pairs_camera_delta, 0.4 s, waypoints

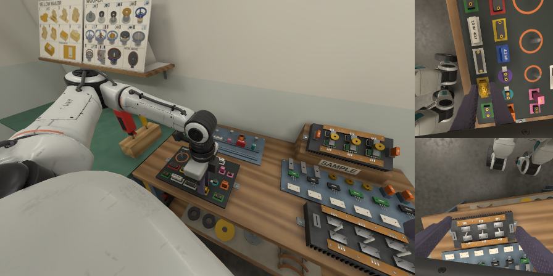R 364 166 171, 0 77 64, -75 -42 50, 128. L -14 172 486, 0 77 64, 42 -58 70, 24. Base. Head 41 40. Camera 472, 0 -77 -64

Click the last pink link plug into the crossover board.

R: position x=+0 y=+0 z=+0 | L: position x=+10 y=-52 z=-13 rotation rx=+0.0 ry=+0.1 rz=+0.0 grip=+3 | base forward=+0 left=+0 turn_left=+0.0
